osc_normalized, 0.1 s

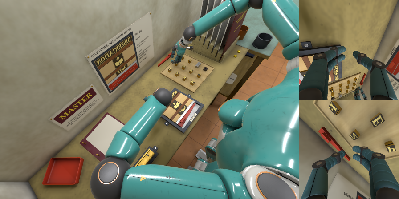R 604 -276 73, 39 -1 -92, -74 60 -32, 18, tips 0 -18 145, 12 17 147, -12 16 147. L 475 111 95, 40 -11 -91, 91 1 40, 17, tips 0 18 145, 12 -16 147, -12 -17 147. Base. Camera 214 351 740, 39 -35 -85, -76 -64 -8

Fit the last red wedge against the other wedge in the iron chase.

[0.079, -0.091, -0.008, -0.090, 0.035, 0.160, 0.73, 0.000, 0.000, 0.000, 0.000, 0.000, 0.000, 0.000, 0.000, 0.000, 0.000, 0.000, 0.000, 0.000, 0.000, 0.000, 0.73, 0.000, 0.000, 0.000, 0.000, 0.000, 0.000, 0.000, 0.000, 0.000, 0.000, 0.000, 0.000]
